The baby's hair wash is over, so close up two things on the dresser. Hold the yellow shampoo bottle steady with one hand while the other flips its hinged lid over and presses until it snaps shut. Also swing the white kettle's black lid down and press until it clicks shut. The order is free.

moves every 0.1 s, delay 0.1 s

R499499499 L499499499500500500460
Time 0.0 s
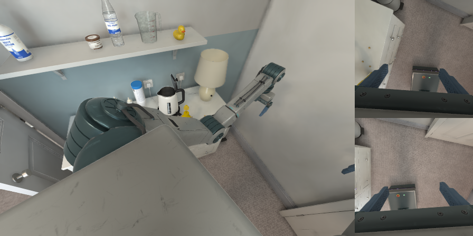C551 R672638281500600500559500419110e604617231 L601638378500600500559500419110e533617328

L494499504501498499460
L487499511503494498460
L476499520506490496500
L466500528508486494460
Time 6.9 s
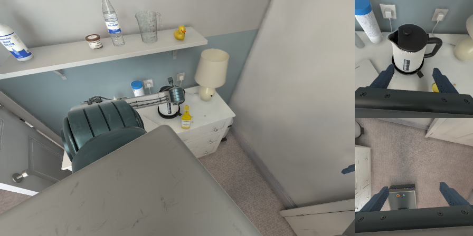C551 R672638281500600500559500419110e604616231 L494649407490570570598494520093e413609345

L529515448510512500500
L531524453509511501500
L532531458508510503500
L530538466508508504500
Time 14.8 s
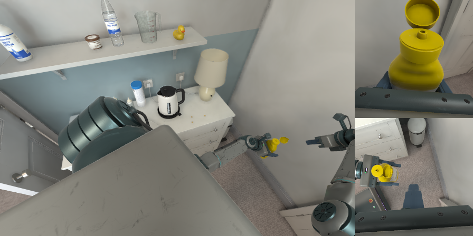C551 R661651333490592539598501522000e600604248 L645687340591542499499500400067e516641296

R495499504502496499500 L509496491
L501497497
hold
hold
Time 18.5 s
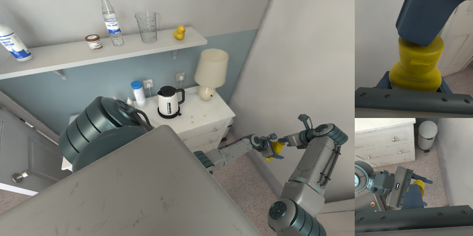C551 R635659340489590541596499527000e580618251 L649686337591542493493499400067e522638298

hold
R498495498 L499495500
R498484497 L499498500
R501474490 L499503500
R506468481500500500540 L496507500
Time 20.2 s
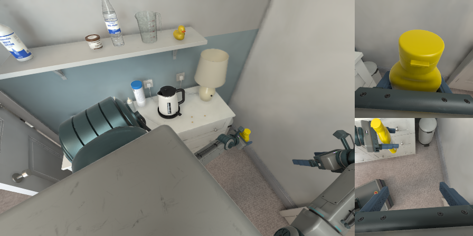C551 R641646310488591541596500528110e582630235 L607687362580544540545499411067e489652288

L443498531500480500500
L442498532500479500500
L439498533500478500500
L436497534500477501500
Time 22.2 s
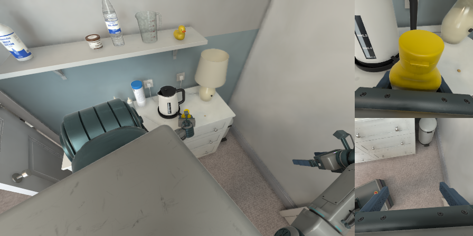C551 R642646310489591541596500528110e583630235 L515694411499546589600501501067e447649306

hold
hold
hold
hold
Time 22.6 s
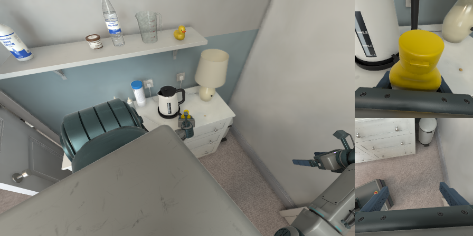C551 R642646310489591541596500528110e583630235 L515696411499546589600500501067e447649306

hold
hold
R500499499
R501499499
hold
hold
hold
L500498499
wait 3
L500498499500500500540
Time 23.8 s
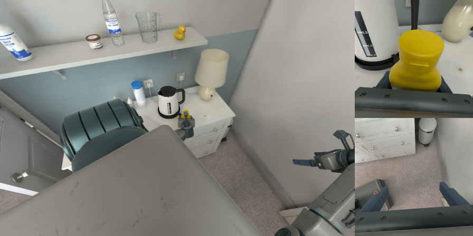C551 R642646311489591541596500528110e583630235 L515696411499546589600500501067e447649306

L500498499500500500540
L500498499500500500540
L500498499500500500540
L500498499500500500540
L500498499500500500527
hold
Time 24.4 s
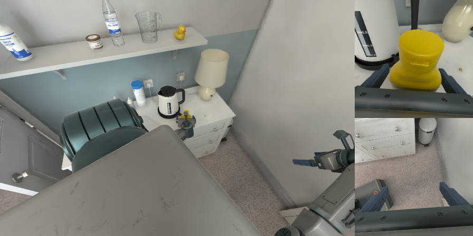C551 R642646311489591541596500528110e583630235 L515696411499546589600500501107e447649306

hold
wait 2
L499498498
L499496490
L499492478
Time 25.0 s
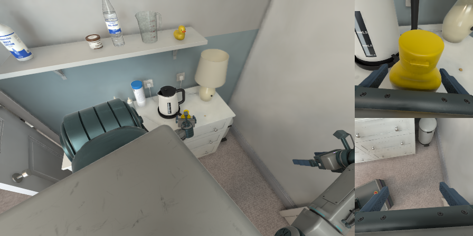C551 R642646311489591541596500528110e583630235 L515696411499546589600500501110e447649306

L499486467
L499481459
L499476456
L499471455
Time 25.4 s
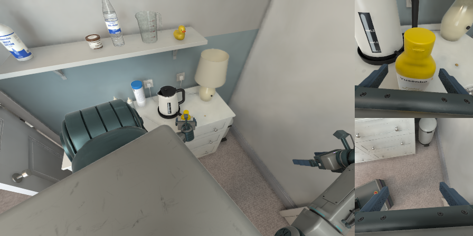C551 R642646310489591541596500528110e583630235 L515692402499547588600500501110e444649300

L499471459
L499473464
L499481476
L499489487
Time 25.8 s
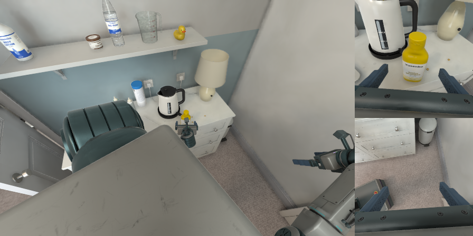C551 R642646311489591541596500528110e583630236 L515683388499547588600500501110e440650289

hold
hold
hold
hold
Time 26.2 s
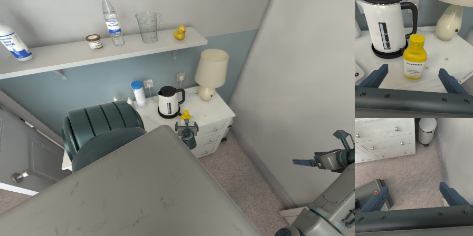C551 R642646311489591541596500528110e583630236 L515681385499547588600500501110e440650286

hold
hold
hold
hold
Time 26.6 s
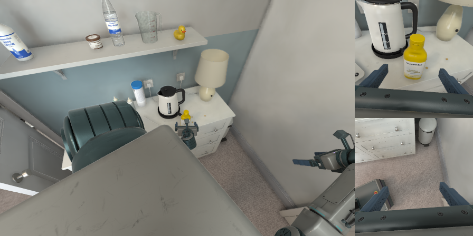C551 R642646311489591541596500528110e583630236 L515681385499547589600500501110e440650286

hold
hold
hold
hold
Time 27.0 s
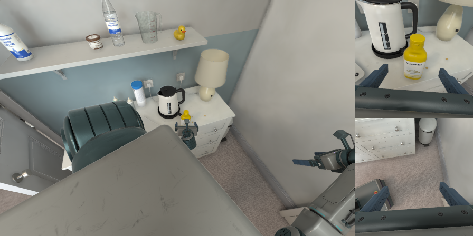C551 R642646311489591541596500528110e583630236 L515681385499547588600500501110e440650286

done
